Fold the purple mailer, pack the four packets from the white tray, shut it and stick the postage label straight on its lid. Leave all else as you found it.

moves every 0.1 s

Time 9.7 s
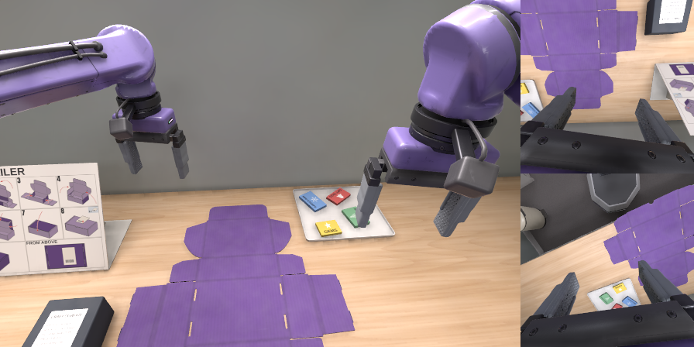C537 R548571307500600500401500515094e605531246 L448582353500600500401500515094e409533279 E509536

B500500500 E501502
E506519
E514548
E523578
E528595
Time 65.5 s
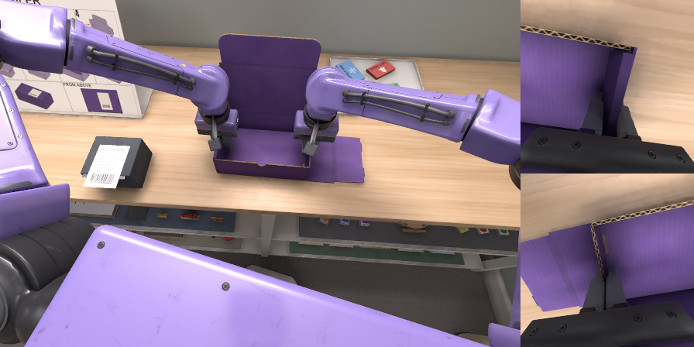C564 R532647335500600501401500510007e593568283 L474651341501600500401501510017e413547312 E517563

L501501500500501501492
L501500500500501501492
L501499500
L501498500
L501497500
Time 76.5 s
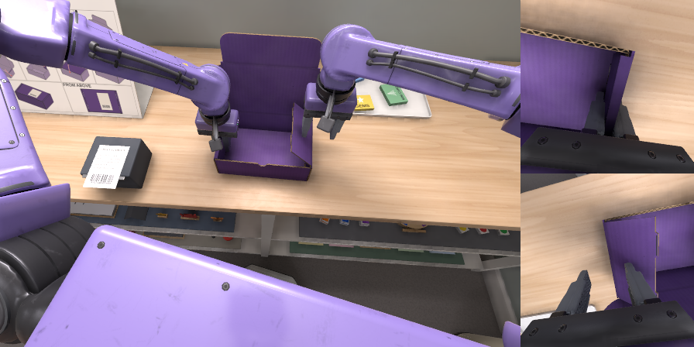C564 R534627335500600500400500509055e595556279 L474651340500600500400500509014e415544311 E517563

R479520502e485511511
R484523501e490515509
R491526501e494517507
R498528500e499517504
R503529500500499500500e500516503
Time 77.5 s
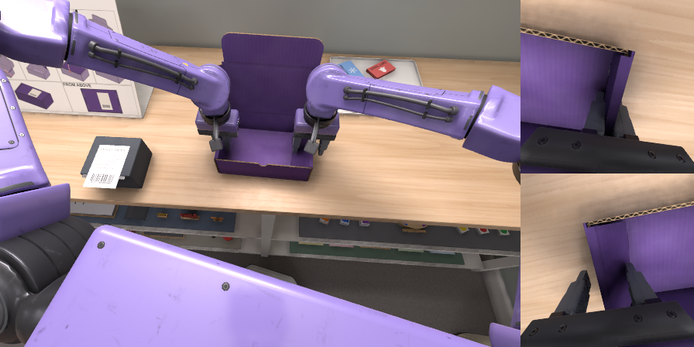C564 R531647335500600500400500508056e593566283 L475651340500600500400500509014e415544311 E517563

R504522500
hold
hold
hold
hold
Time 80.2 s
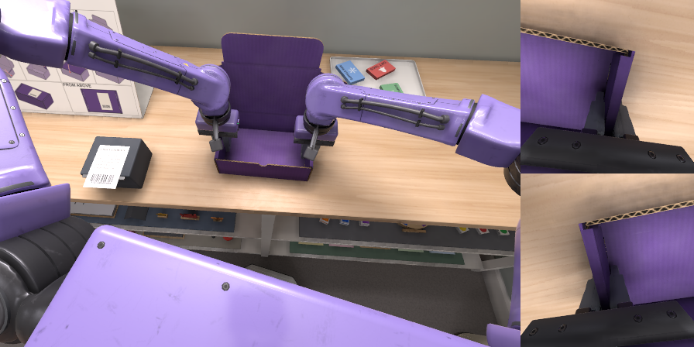C564 R532651335500600500400500509013e592570283 L475651340500600500400500509014e415544311 E517563

hold
R500499500
R500498500
R500497500
R500496500
hold
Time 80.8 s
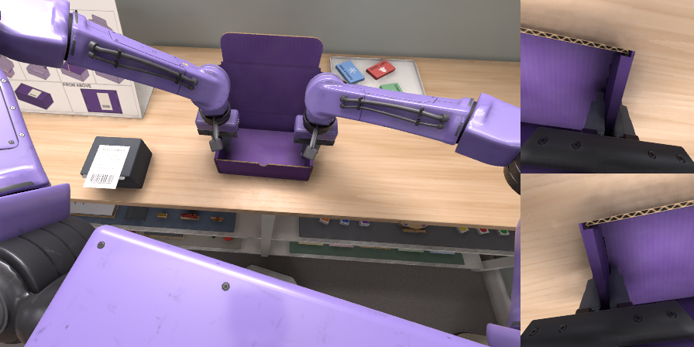C564 R532651335501600500400501509013e592569283 L475651340500600500400500509014e415544311 E517563

R500497500
hold
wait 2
R501498504510500500508
R501497508519500499500e514493492
R502496511528500498500e517490490
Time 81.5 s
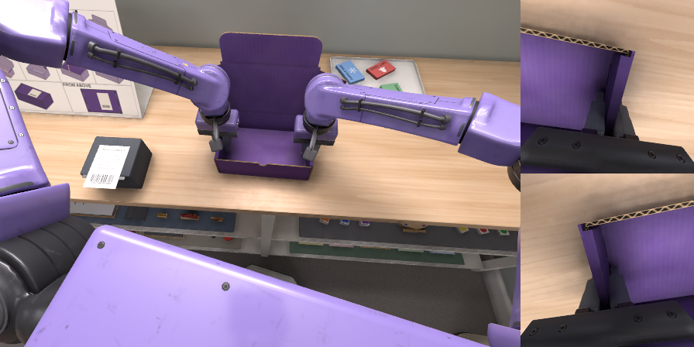C564 R532650336502600506400501509014e593568282 L475651340501600501400501509014e415543311 E517563

R502496512531500498500e515491491
R501496513532500498500e513493492
R501496513531499498500
R500500510523499499500
R500505506
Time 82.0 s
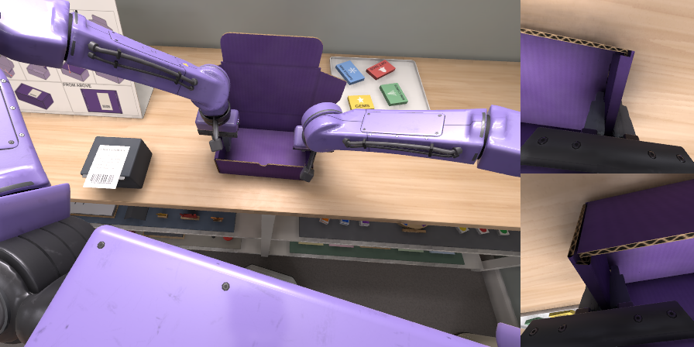C564 R533649341505590543400501509014e597565280 L475651340500600501400500509014e415544311 E517563

R500509502507500500500
R500512500
R500514499
R500515499
R501516499
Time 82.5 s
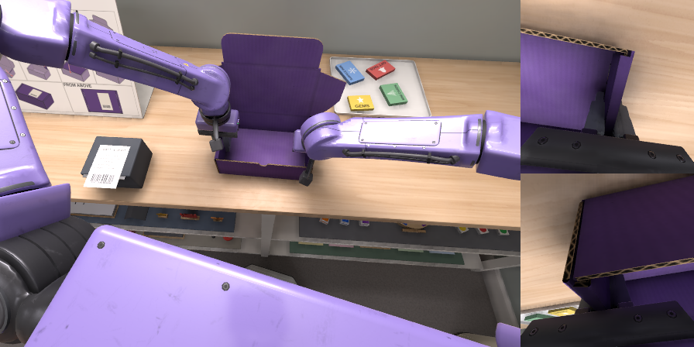C564 R533651342504588548400500509014e597566280 L475651340500600500400500509014e415544312 E517563

R501517499
hold
R501515500
R501509500
R501503500
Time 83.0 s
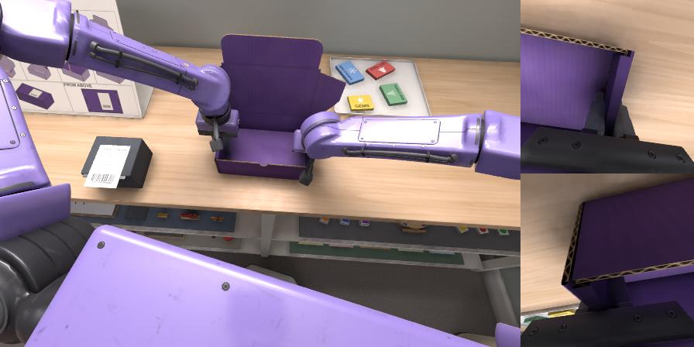C564 R533651342504588547400500509014e597566281 L475651340500600500400500509014e416544312 E517563

R501501500
hold
hold
hold
hold
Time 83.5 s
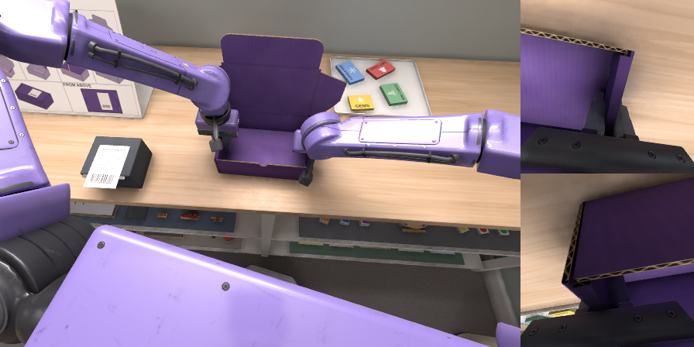C564 R533651341504588547400500509014e597566280 L475651340500600501400500509014e415544311 E517563

L500501500
R500500500500500500500
hold
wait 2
R500500500501500500510 L500500500500500500510
R500500501501500500506 L500500500500500500509
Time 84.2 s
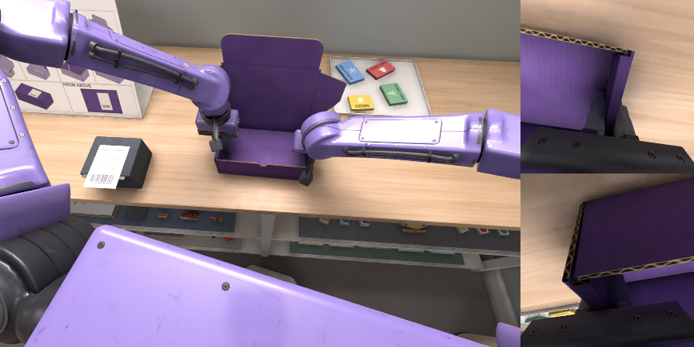C564 R533651341504588546400500509018e597566280 L475651340500600500400500509021e415544311 E517563

hold
hold
R500501500500500500500
R500502497494500500500 L500490500
R500502494485499501500 L500477500
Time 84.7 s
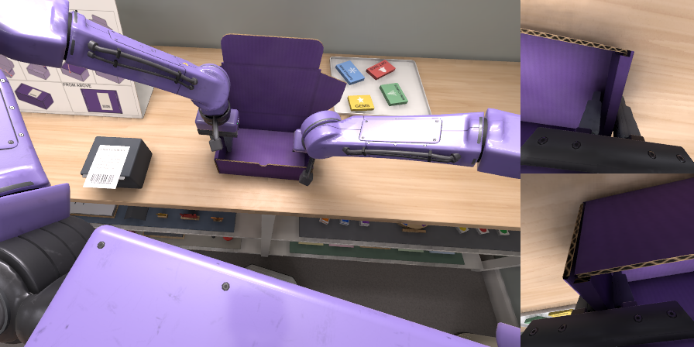C564 R533651341504590544400500509020e597565280 L475650340500600501400500509023e415543311 E517563

R500501491477499502500 L500464500
R498499488472499503500e492503505 L500458500e488484485
R497498487470500503500e489507507 L499456500e488485484
R496498487469500503500e486510508 L499456500e488486484
R497499490476500503500 L500466500e492489488
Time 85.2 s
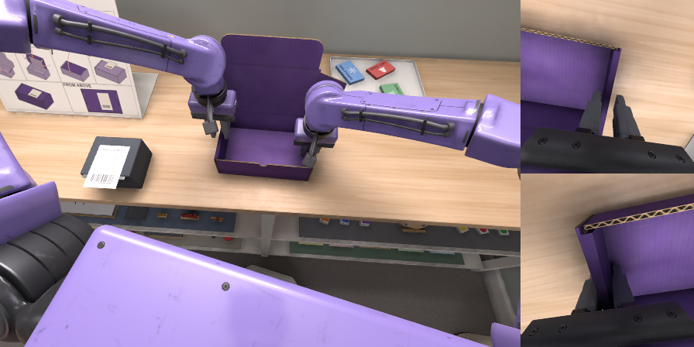C564 R532651337502600510400501509020e594567282 L474634340500600501400500509023e411537306 E517563

L500479500
R499499496493500502500
hold
hold
hold
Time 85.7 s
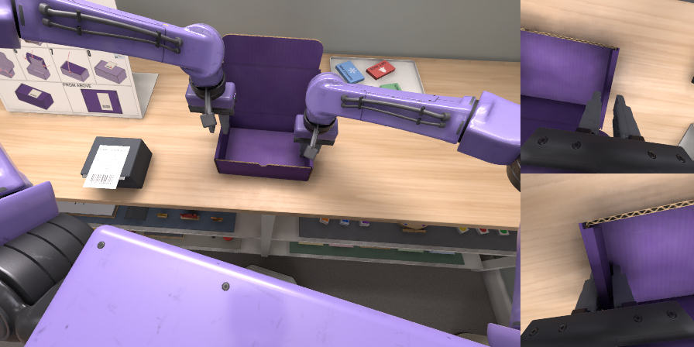C564 R532651335500600500400500509020e592568283 L474630340500600501400500509023e410536304 E517563

R500500500500500500480 L500500500
hold
hold
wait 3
R500488500 L500488500
R500478500 L500478500
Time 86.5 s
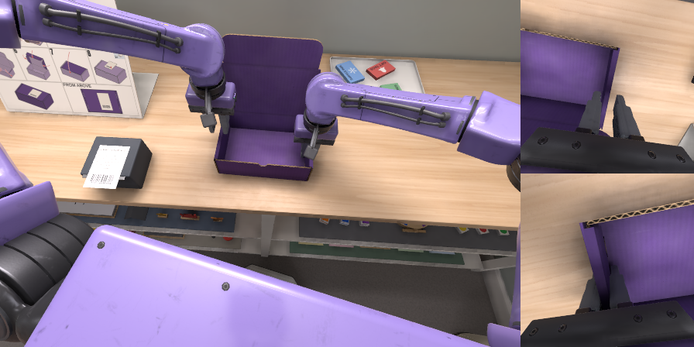C564 R532650335500600500400500509013e592568283 L474630340500600500400500509023e410536303 E517563

R500477500500500500500 L500477500
R500484499 L500484499
hold
hold
R500499501
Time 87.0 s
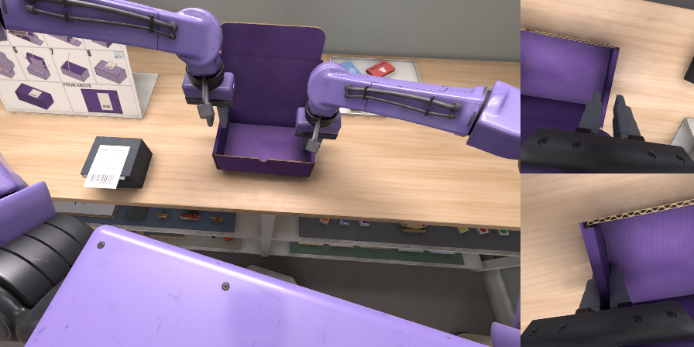C564 R532645335500600500400500509013e592564282 L474624340500600501400500509023e409533301 E517563

hold
hold
B499500494
B496500483
B493500469
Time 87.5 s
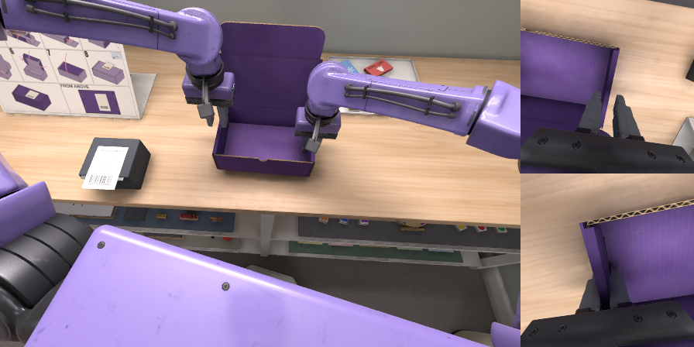C564 R532645335500600500400500509013e593564281 L475624340500600500400500509023e410533302 E517563

L502499499 B491500457
R502499498 B488501446
B486501437
L501500499 B485501430
B484501425
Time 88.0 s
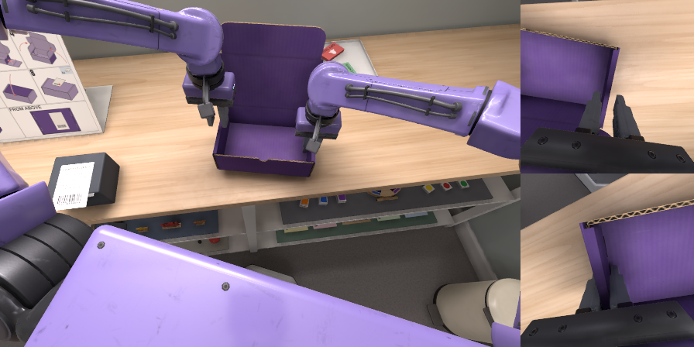C564 R532645335500600500400500509013e592564282 L475624340500600500400500509023e409533301 E517563

B483501421
R501499499 L501500499 B482501419
B482501420
B483501423
B484501428
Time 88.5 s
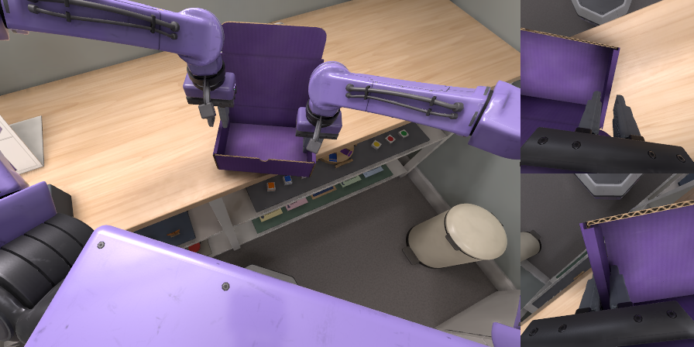C564 R532645335500600500400500509013e594564279 L475624340500600500400500509023e411533303 E517563

B486501435
R499500501 L499500501 B488501444
B490501454
B492501466
R498500500 L498500500 B495500479
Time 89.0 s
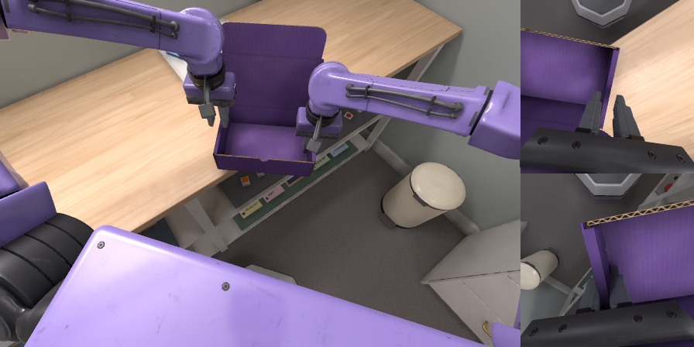C564 R532645335500600500400500509013e593564281 L475624340500600500400500509023e410533302 E517563

B499500490
R497500501 B506500490
L498501501 B515500478
R501501502 L501501502 B526499460
B535499444
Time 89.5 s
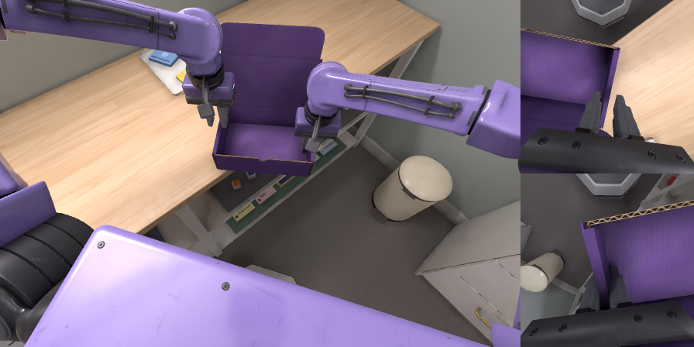C564 R533644336501600501400501509013e593564283 L475624341501600501400501509023e410533302 E517563

R505502502 L505501503499500501500 B542498434
B546497428
B547497426
B545497431
B539498439
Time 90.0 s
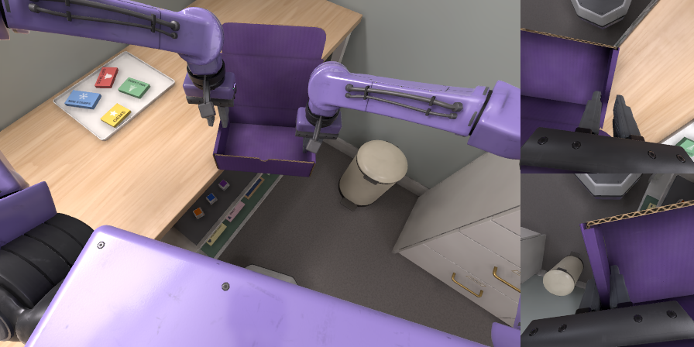C564 R532645335500600500400500509013e592564282 L475624340500600500400500509023e409533301 E517563

L500499498 B532498450
R499498498 B522499465
L498498497 B512499482
R497497498
L496498497
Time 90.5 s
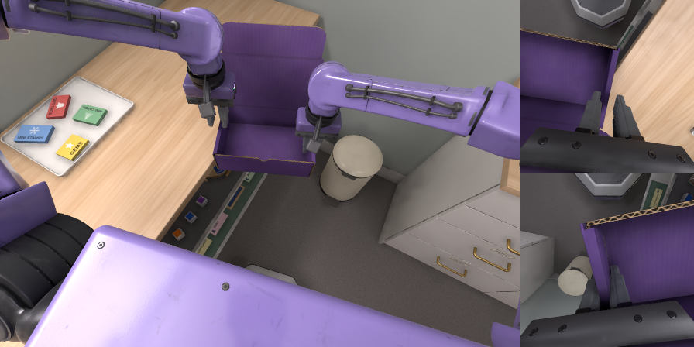C564 R532645335500600500400500509013e592564282 L474624340500600500400500509023e409533301 E517563

R497498499
hold
R501501501
hold
L500500499
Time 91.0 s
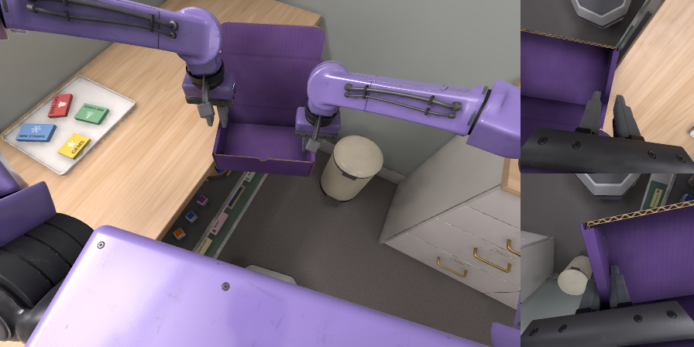C564 R532645335500600500400500509013e592564282 L474624340500600500400500509023e409533301 E517563

hold
hold
hold
R482501494500505500500 L485501505500505500540 B500500500
R464502488500511500500 L469502509500511500540
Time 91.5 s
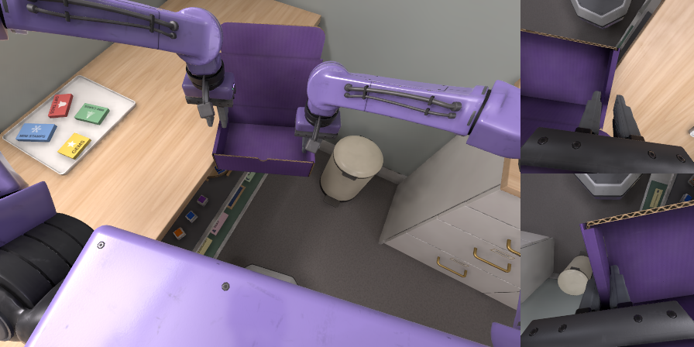C564 R532645335500600500400500509013e591564282 L474624340500600500400500509023e409533301 E517563

R447502483500515500500e467494512 L455502513500515500540e463521487
R439502481500517501500e462495513 L448503514500518500517
R438503480500517501500e459496512 L447503514500518500500
R440504480500517501500e458496510 L450505514500518500500
R446512482500516501500e458502509 L456511513500516500500
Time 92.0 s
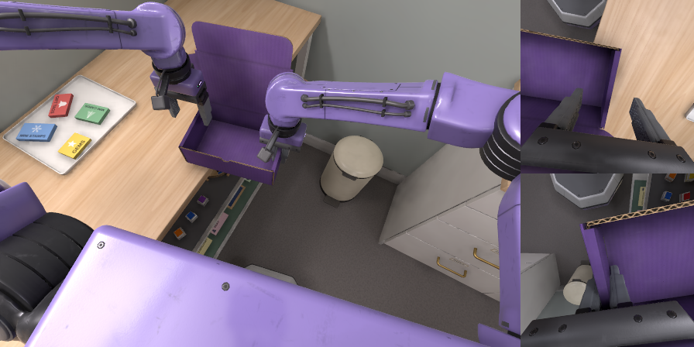C564 R510646328500600500405501531013e577561287 L456625345501600500405501531075e395542295 E517563

R454518484500514501500e461507508 L463518511500513501500
R468517489e474508505 L474517507500509501500
R482511494501505501500e486506503 L486512504
hold
hold
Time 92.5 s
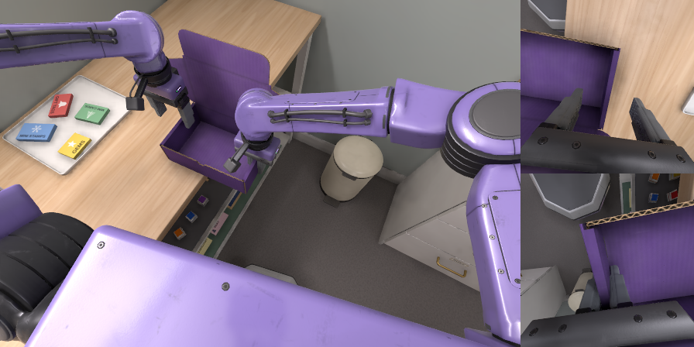C564 R498651324500600500409500542013e568563289 L446630348500600500410500543075e389549293 E517563

hold
hold
hold
R500500500499500500500
E509497
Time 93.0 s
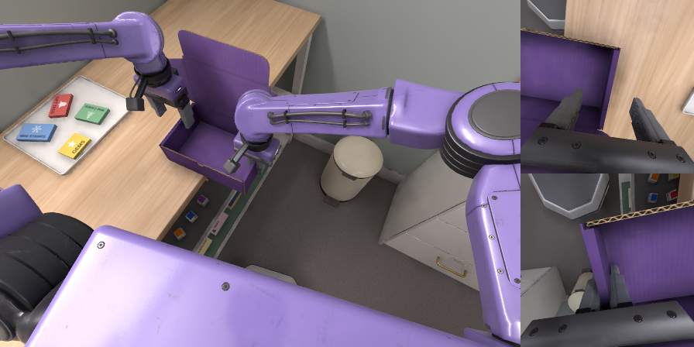C564 R498651324500600501409499542013e567563289 L446631348500600500410500543075e389549293 E517563

E532488
E565477
E596466
E613461
E609462
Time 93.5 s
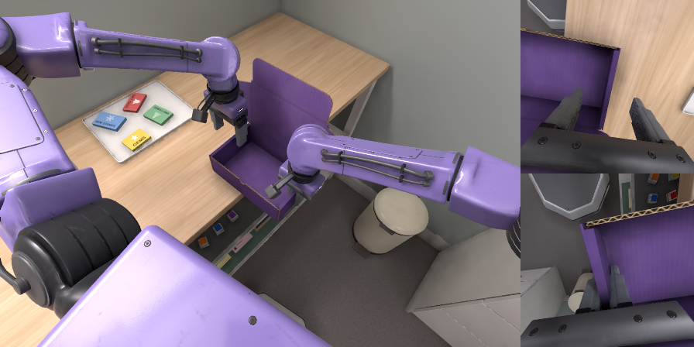C559 R523653320499600500424499565013e581566268 L480632357500600500424500565075e410551319 E532558

E585470
hold
hold
hold
hold
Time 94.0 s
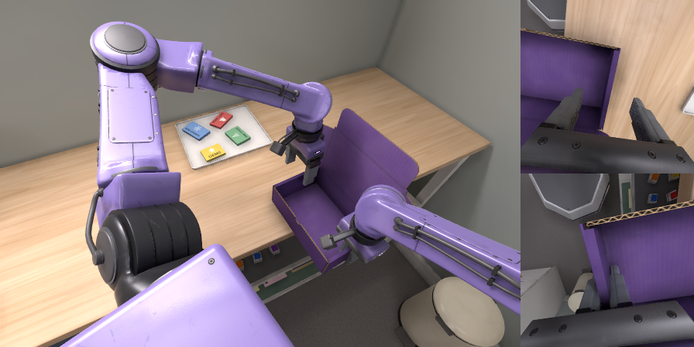C552 R554656305500600500452499588013e589568236 L526635355500600500452500588075e447554344 E552550

hold
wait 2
L483494512500489500500
L465490523500478500500e461522493
L450489533500468500500e443549491
L444492536500464500500e442581490
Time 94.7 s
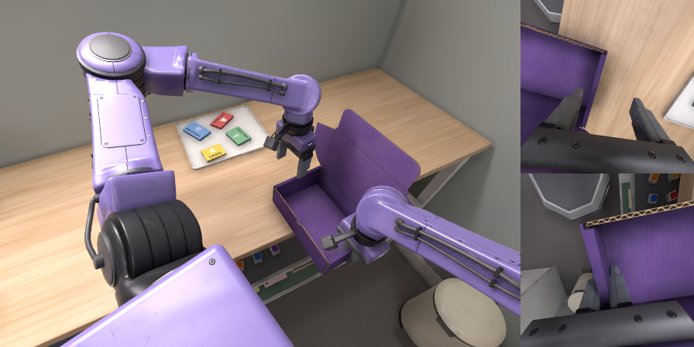C552 R554656305499600501452499588013e589568236 L518633361500600500438500578075e438559343 E553550

L444499538500463500500e453598487
R500500500499500500500 L445504540500463500500e466589483
L445508543500462501500e476566481
L443509546500461502500e481544481
L442510547500461502500e485531483
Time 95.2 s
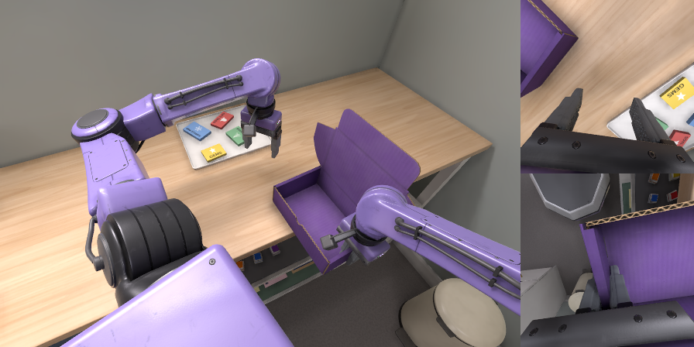C552 R554656305500600500452500588013e589568236 L498633376501600499409501540075e424589337 E553550

L442510547500462501500e488521486
L443511546501462501500e491515489
L444511546501462501500e493511491
L444511545501462501500e496507495
L444511545500462501500e499504498
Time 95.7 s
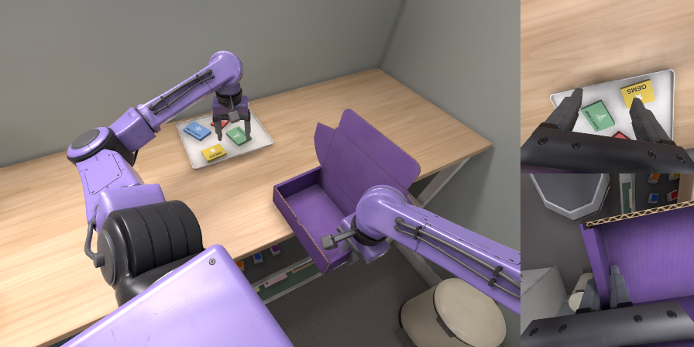C552 R554656305500600500452500588013e589568236 L479637392501600500400501497075e421596332 E553550

L444510545500462501500e501500501
L444510544500462501500e503494504
L444509544501462501500e503484507
L444508544501462501500
L444507545501462501500
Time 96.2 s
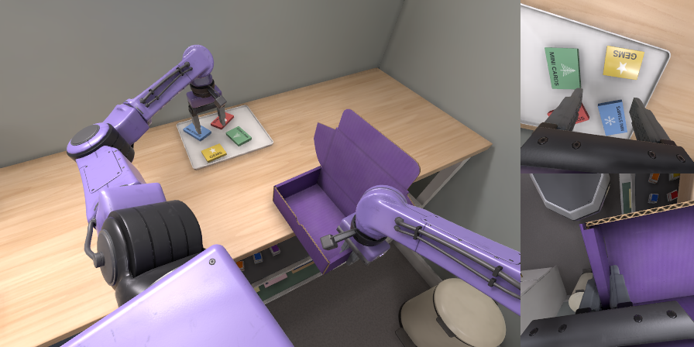C552 R554656305500600500452500588013e589568236 L456641410500600499416500445075e422593334 E553550

L447505543501463501500
L459501533501473501500
L475499521502483501500
hold
hold
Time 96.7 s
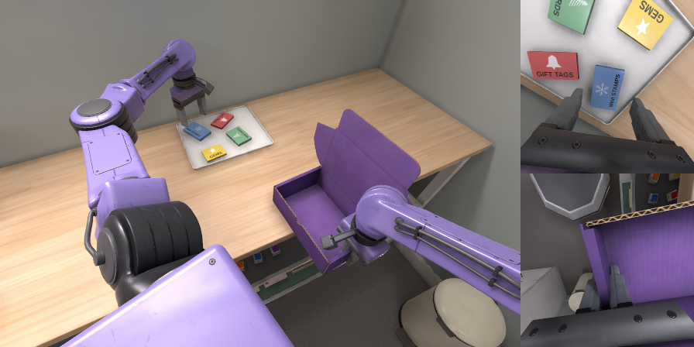C552 R554656305500600500452500588013e589568236 L442643421500600499439500421075e426583339 E553550

hold
hold
L500510500
L501522501500501500500
L501532501
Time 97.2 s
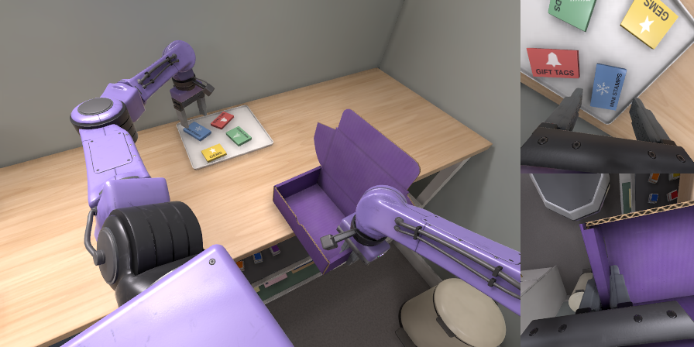C552 R554656305500600500452500588013e589568236 L442645422500600500440500420075e427582339 E553550

L500535501
L500532500
L499527500
L499518500
hold
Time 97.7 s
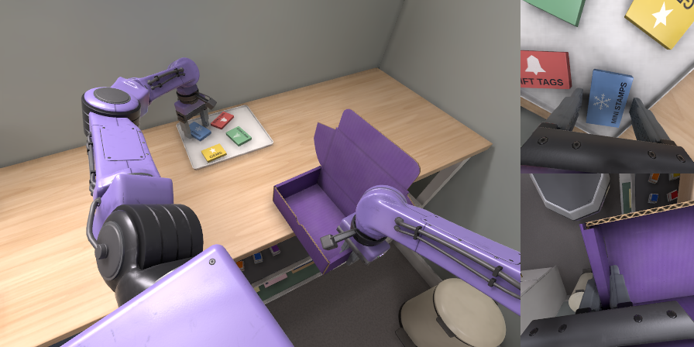C552 R554656305500600500452500588013e589568236 L442657422500600500439500421075e431579342 E553550

hold
hold
hold
L500500500500499500477
hold
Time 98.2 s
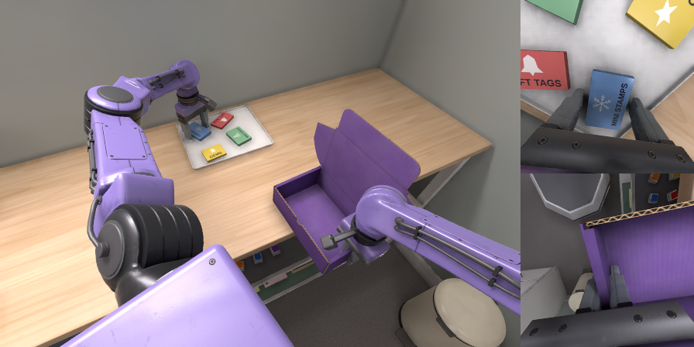C552 R554656305500600500452500588013e589568236 L442657422500600500439500420058e431578342 E553550

hold
L500500500500500500500
hold
L501500500500500500496
hold
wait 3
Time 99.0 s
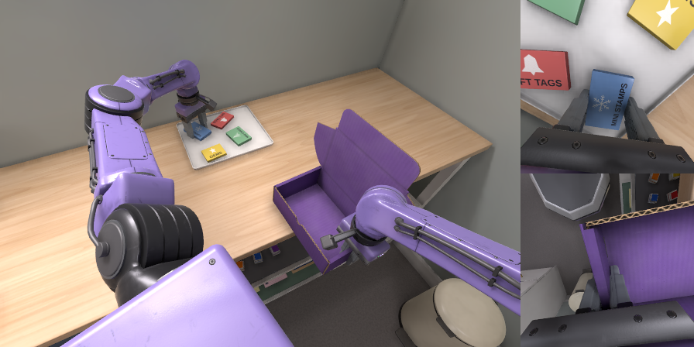C552 R554656305500600500452500588013e589568236 L442657422500600500440500420055e431578342 E553550

L512484489499507500500
L523468480499513500500e471535479
L539462467500522500500e467544474
L549464459502529500500e474540476
L556471452502533501500e481529480
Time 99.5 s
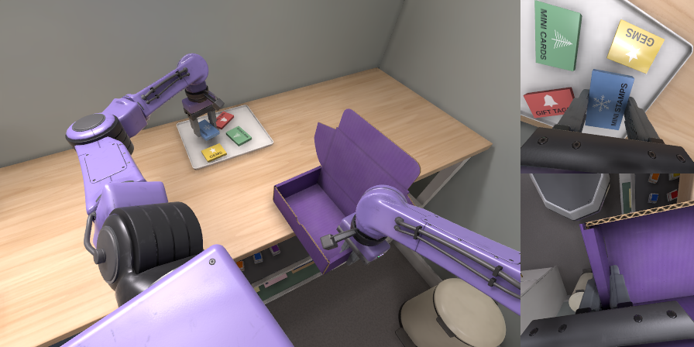C552 R554656305500600500452500588013e589568236 L454648412501600499423500436055e423589336 E553550

L560475448501536501500e487519485
L563478446500537500500
L564480444500538500500
L565481443499538500500
L565481442499538500500
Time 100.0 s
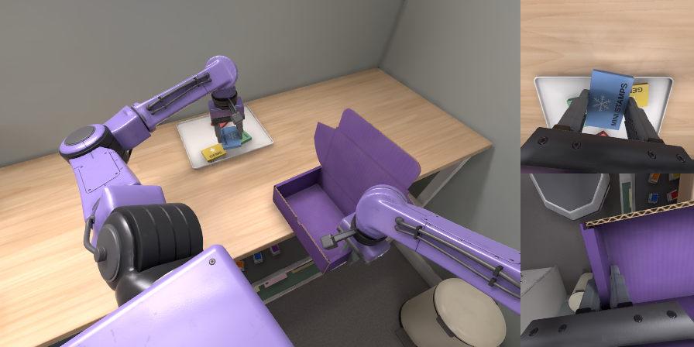C552 R554656305500600500452500588013e589568236 L478640392500600501402500479055e419593332 E553550

L564481441499538500500
L563482439499538500500
L563484438499538500500
L562486438499538500500
L562488438499538500500
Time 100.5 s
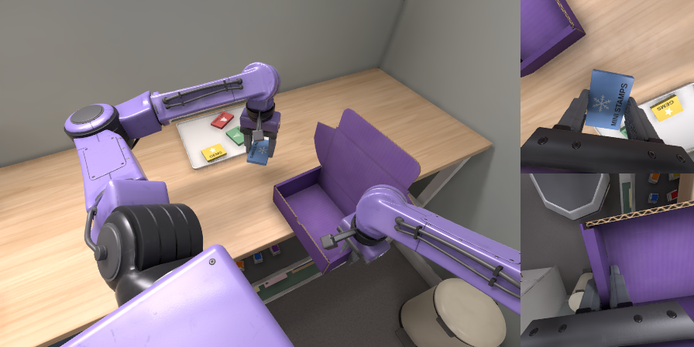C552 R554656305500600500452500588013e589568236 L502633370500600501404499528055e424585337 E553550

L563491437498538500500e536448522
L563494438498538500500
L564497438499538500500
L563501439499537500500
L562507439499537500500e569454511
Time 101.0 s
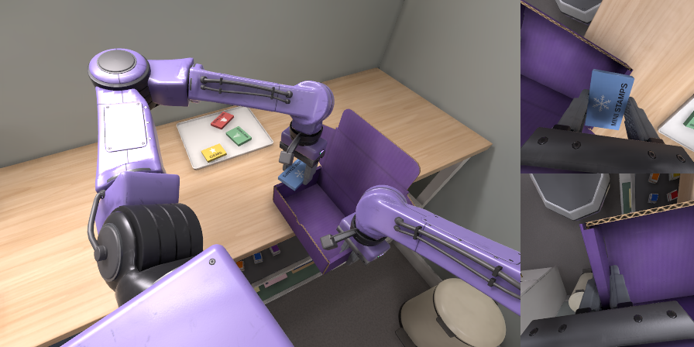C552 R554656305500600500452500588013e589568236 L524631350499600501425499566055e441564345 E553550

L555521446499533499500e567473509
L545537455499527499500e560491508
L530557469499518499500
L516569482
L507562491
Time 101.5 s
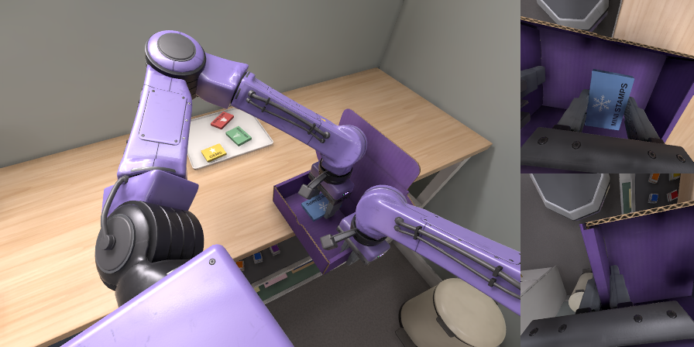C552 R554656305500600500452500588013e589568236 L540648335499600501451499587055e464558349 E553550

L502547496499502499500
L500527498
hold
hold
L500502500
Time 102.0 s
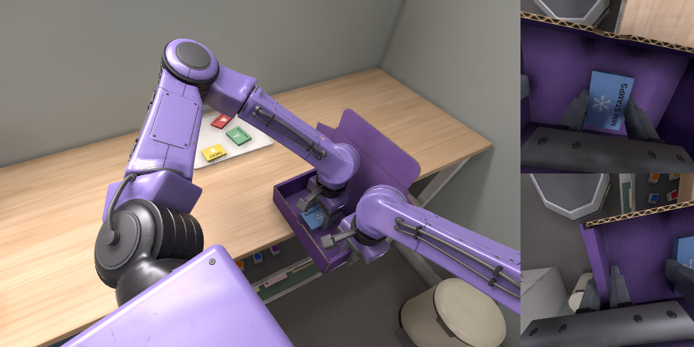C552 R554656305500600500452500588013e589568236 L540657334500600500452500588055e468562349 E553550

hold
hold
L500500500500500500539
hold
hold
hold
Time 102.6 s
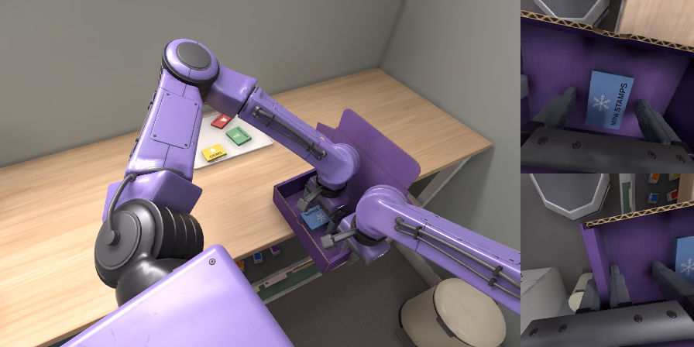C552 R554656305500600500452500588013e589568236 L540657334500600500452500588094e468562349 E553550

L500496500
L500476500e490495499
L500453500e484486496
L497434503e475482494
L491430509e469482493
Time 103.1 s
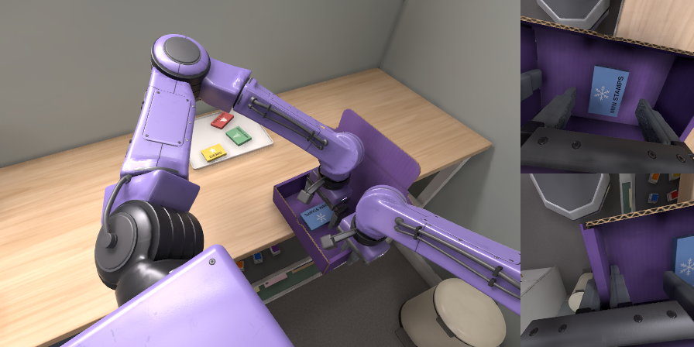C552 R554656305500600500452500588013e589568236 L540647334500600500452500588094e464559349 E553550

L479444525500498500500e458495494
L465464541500497501500e449510495
L456481554500496501500e444522494
L452492561500496501500e446531493
L451498565500496501500
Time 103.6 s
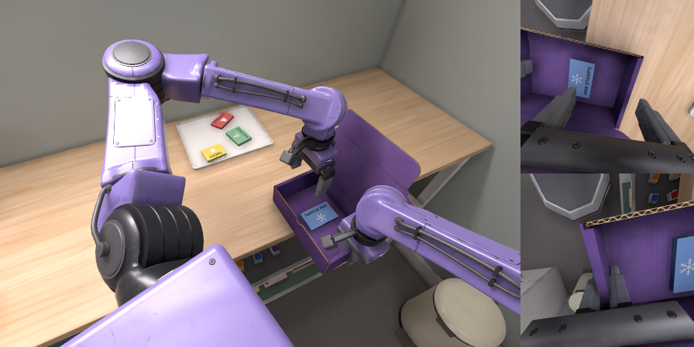C552 R554656305500600500452500588013e589568236 L529632349501600500449500586094e446562346 E553550

L452502566500496501500
L452506567500496501500
L453509567500496501500
L452512567500496501500
L451513567500496501500
